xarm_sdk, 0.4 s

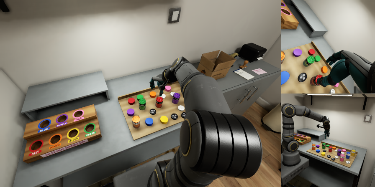R 419 -125 1034, -1 0 -100, 98 19 -1, 53, tips 13 7 105, 18 72 106, 3 73 105. Base. Camera 14 128 1485, 65 -27 -71, -38 -93 0
arm.set_servo_cartesian([418.8, -124.8, 1033.8, -179.7, 0.0, 100.7])
arm.set_gripper_position(560)
arm.move_thumb(13.0, 6.9, 104.8)
arm.move_index(17.8, 72.3, 105.7)
arm.move_middle(3.4, 73.0, 105.1)
base.move(0.0, 0.0, 0.0)

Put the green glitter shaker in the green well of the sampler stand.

arm.set_servo_cartesian([471.2, -69.6, 962.0, -179.8, 0.2, 105.5])
arm.set_gripper_position(573)
arm.move_thumb(13.1, 6.0, 104.8)
arm.move_index(17.7, 73.1, 105.9)
arm.move_middle(3.5, 73.3, 104.8)
